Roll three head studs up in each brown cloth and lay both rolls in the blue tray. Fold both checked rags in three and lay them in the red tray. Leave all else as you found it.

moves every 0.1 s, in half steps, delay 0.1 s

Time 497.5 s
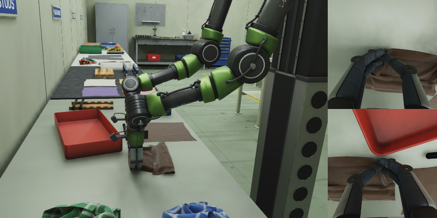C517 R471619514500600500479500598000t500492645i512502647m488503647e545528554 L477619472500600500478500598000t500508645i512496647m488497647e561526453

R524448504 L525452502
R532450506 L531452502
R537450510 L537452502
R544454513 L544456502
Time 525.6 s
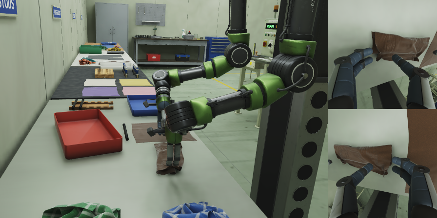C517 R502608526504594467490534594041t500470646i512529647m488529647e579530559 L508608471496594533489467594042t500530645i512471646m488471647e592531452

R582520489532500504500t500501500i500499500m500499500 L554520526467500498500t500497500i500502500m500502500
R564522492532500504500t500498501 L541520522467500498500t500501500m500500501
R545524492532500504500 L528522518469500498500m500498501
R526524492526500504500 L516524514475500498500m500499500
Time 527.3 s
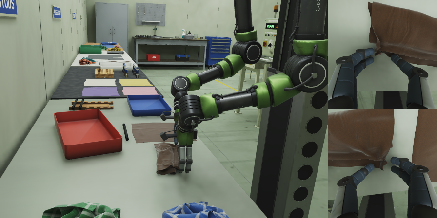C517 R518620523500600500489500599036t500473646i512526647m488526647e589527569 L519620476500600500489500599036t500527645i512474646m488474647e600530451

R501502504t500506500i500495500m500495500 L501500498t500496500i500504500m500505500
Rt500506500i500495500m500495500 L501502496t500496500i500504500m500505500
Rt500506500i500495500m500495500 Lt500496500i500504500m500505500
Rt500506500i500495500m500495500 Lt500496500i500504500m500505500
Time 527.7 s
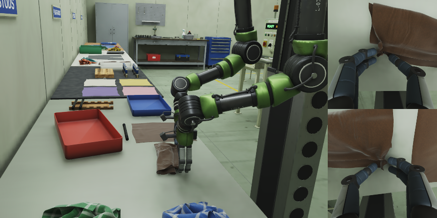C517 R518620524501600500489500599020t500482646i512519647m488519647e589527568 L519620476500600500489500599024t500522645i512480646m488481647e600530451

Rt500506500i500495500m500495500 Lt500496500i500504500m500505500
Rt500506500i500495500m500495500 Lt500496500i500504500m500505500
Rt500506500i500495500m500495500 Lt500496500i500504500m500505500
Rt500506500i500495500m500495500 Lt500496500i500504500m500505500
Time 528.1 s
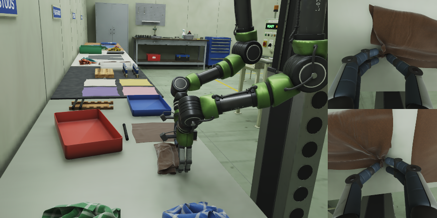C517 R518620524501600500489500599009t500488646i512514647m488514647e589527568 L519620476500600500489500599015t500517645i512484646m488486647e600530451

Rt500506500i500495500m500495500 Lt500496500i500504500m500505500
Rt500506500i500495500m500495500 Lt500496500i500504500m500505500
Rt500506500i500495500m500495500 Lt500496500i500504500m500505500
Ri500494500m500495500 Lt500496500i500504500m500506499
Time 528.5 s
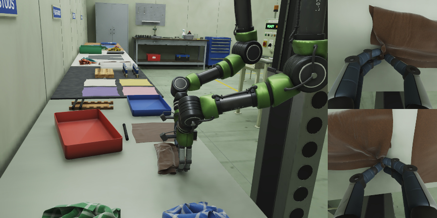C517 R518620524500600500489500599000t500496646i512508647m488508647e589527568 L519620476500600500489500599004t500512645i512489646m488492647e600530451

Rt500503499i500493499m500494500 Lt500496500i500505500m500506499
Ri500492499m500494500 Lt500496500i500505500m500505500
Rt500511495i500491496m500493497 Lt500496500i500505500
Rt500519489i500485492m500487493 Lt500495500i500505500
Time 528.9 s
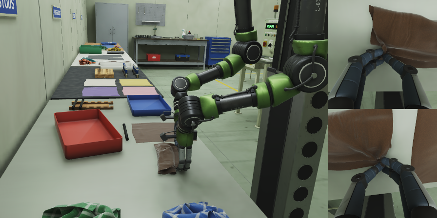C517 R518620524500600500489500599000t500495647i512506648m488504648e589527568 L519620476500600500489500599000t500509646i512494647m488497647e600530451

Rt500526484i500480488m500482489 Lt500494500i500505500
Rt500524485i500479489 Lt500495499
Lt500489495i500508496m500510496
Ri500480490m500485492 Lt500481489i500515492m500516492
R504494501 L503492499t500475485i500520489m500521489
R506486502 L504486499m500520489
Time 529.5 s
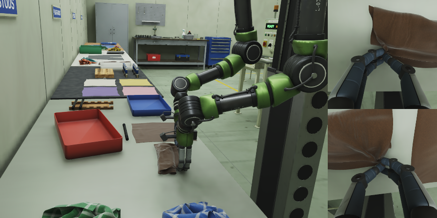C517 R518620524501600500489500599000t500498645i512506647m488501646e589527568 L519620476500600500489500599000t500507646i512495647m488498648e600530451

R510476501 L508476501
R515470501501498503500 L512470502
R519470500 L516470503
R521474501 L518474502
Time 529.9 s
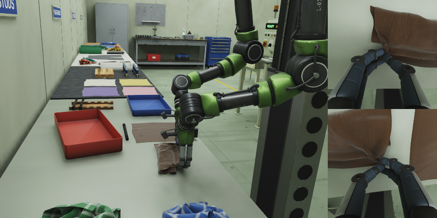C517 R520617524500600500489500599000t500498645i512506647m488501646e592526570 L520617476500600500489500599000t500506646i512496647m488499647e602530451

R523482501 L522482503501500498500
R525490502 L524490504
R527496502 L528496505
R530498504 L530498506
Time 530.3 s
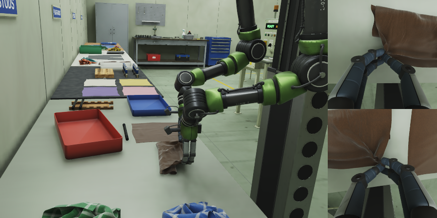C517 R523614524499600500488500599000t500498645i512506647m488501646e595525572 L523614476500600500489500599000t500506646i512496647m488499647e606529450

R530500504 L530498506
R528500503 L528500505
R525504502 L524502504
R520508502 L520508502
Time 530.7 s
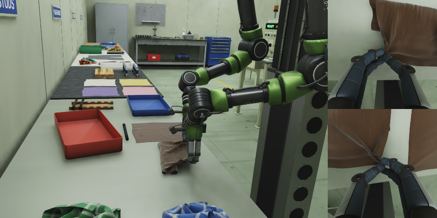C517 R527614525499600500488500599000t500498645i512506647m488501646e598524574 L527614477500600500489500599000t500506646i512496647m488499647e609529450

R515514501 L516514501
R512518502 L513518500
R510520501 L510520501
R508516501 L508516501
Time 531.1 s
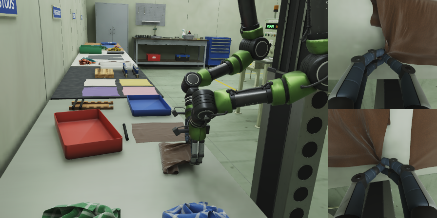C517 R530616525499600500488500599000t500498645i512506647m488501646e599523575 L529616477501600500489500599000t500506646i512496647m488499647e611528449

R504512499 L506512502
R502506501 L502506501
hold
hold
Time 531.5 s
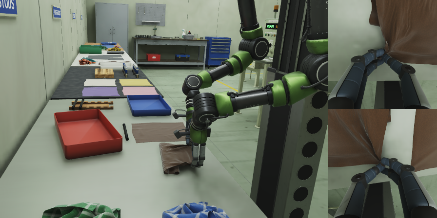C517 R530618525499600500488500599000t500498645i512506647m488501646e598524575 L530618478501600500489500599000t500506646i512496647m488499647e611528449

hold
R500500500t500522487m500486492 L501500498t500477487i500519490m500518490
R500502500t500513491i500488493m500493495 L501502498t500485491i500511493m500510493
Rt500496497i500502497m500507499 Lt500501497i500497498m500493499
R501504503t500485500i500511499m500512500 L503504499t500513500i500486500m500482501
Rt500484501i500514500m500514501 L503504499t500515501i500486500m500484500
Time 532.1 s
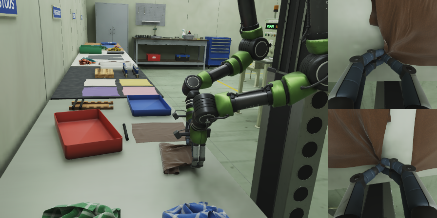C517 R530619525499600500488500599000t500496643i512507646m488504645e598524575 L530618477501600500489500599000t500506644i512494646m488496646e610528449

R499504502t500484502i500513501m500513502 Lt500513501i500488500m500487500
R499502502t500493501i500506501 L501502498t500505500i500495500m500495499
Lm500498500
Ri500499500
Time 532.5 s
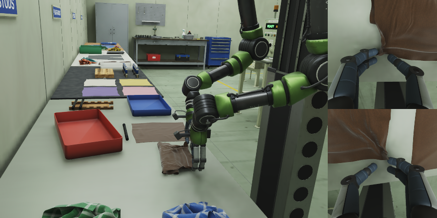C517 R530619526499600500488500599023t500479646i512520647m488519646e598524575 L530619477501600500489500599022t500520645i512481646m488481646e610528449

Ri500499500
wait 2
R508496501t500492500i500508500m500509500 L508498501t500509500i500491500m500491500
R512492502t500487500i500514500m500514500 L512494502t500514500i500486500m500486500
R516484503498500499500t500488500 L516484503m500488500
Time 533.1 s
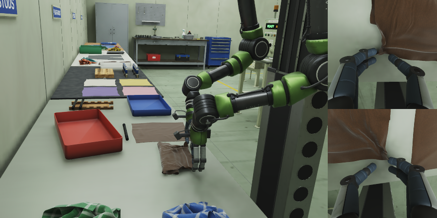C517 R530619526499600500488500599030t500475646i512523647m488523647e598524575 L531619477501600500489500599031t500525645i512477647m488477647e610528449

R513474506496502499500 L515474501502500501500
R498460512488504498500 L503460492509502503500
R477450518480506498500 L487450483518504504500
R456456517473506498500 L466456474526504504500
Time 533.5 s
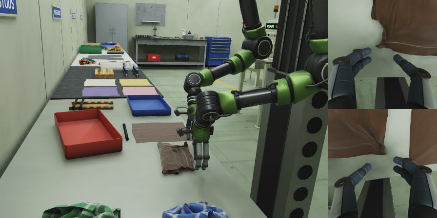C517 R531614527500600495490505599050t500466646i512533647m488533647e603522573 L532614476499600504490496599050t500534645i512467647m488467647e614528450

R438470515472504497500 L449468470530506504500
R418484511470504496500 L430484469533506502500
R405492508469504498500 L416492468533506502500
R401494505467504498500 L411496471533504502500
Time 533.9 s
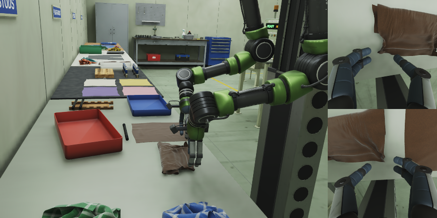C517 R522610529502598481492519598050t500466646i512533647m488533647e600524563 L524610473498598518492482598050t500534645i512467647m488467647e609529454

R406498503469504498500 L414498474531504502500
R422504500475504498500 L429504479525502502500
R440510497484502499500 L444508484516502501500
R459514497489502501500 L461514489510500501500
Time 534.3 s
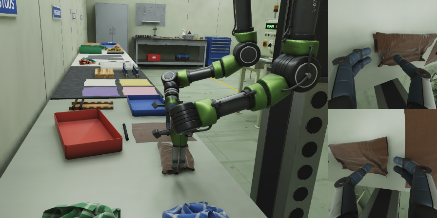C517 R507610528502594465495535594050t500466646i512533647m488533647e584529558 L510610469498594535494465594050t500534645i512467647m488467647e590531452

R474514496494500500500 L475514494
R486512498 L488510498504500501500
L494506498
L500502500
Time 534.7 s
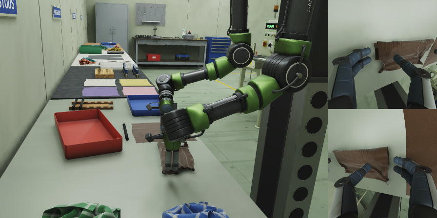C517 R503612528502593463495537593050t500466646i512533647m488533647e579530559 L507612468497593537495463593050t500534645i512467647m488467647e586531451

hold
hold
R500504500 L504506501500498500500
R499510497497498501500 L505512504503498499500
R497516497496496501500 L508520507504496499500
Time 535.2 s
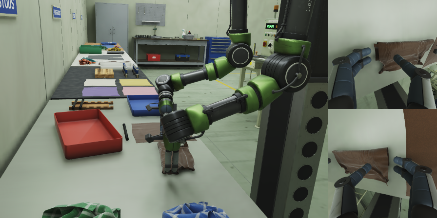C517 R503613528502593463495538593050t500466646i512533647m488533647e578530559 L507613468497593538494462592050t500534645i512467647m488467647e585531451

R496520494496494501500 L509524511504494499500
R496520494496494501500 L508524515504494499500
R499518491496494501500 L504518518
R501514490 L502512520502496501500
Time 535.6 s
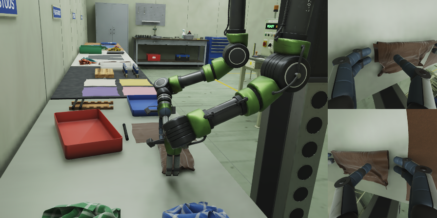C517 R502616527503592461492540591050t500466646i512533647m488533647e575530559 L508616470497592540492460591050t500534645i512467647m488467647e585531451

R502510488 L499506521
R504506487 L501504521
R505502485 L499500521
R505500485 L500500519
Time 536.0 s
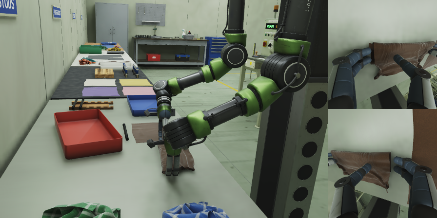C517 R502618525504591460491541591050t500466646i512533647m488533647e573531559 L508618473496592540491460591050t500534645i512467647m488467647e585531451

R502500486 L500500519
R502500486 L500500519
R502500486 L500500519
R502500486 L501498517
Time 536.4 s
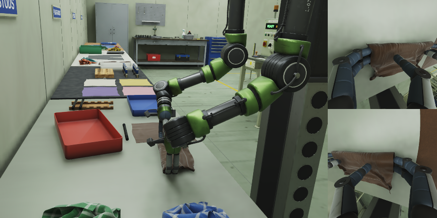C517 R503618522504591460491541591050t500466646i512533647m488533647e574531560 L507618477496592540491460591050t500534645i512467647m488467647e585531451

R504500489 L501498515
R503498491 L500498513
R503498492 L501500511
hold
